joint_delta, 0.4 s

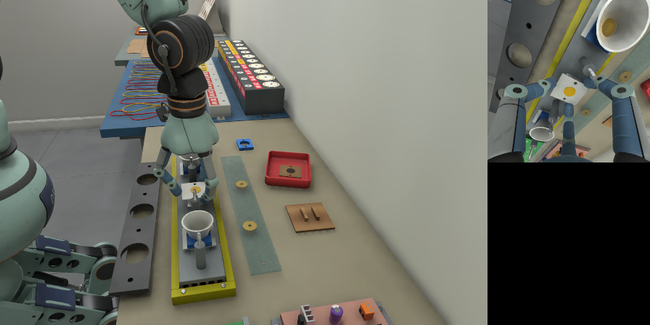R joints 41 19 118 13 35 -33, 297 -275 61, 1 0 -100, 95 -31 0, 50, tips 0 -31 147, 30 18 146, -29 17 147. Torso joints 197. Base. Camera 142 -744 414, 41 75 -52, 88 -47 1

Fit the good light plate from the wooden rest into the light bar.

R501499504497493504485t500501500i494499499m506498499 B500500500
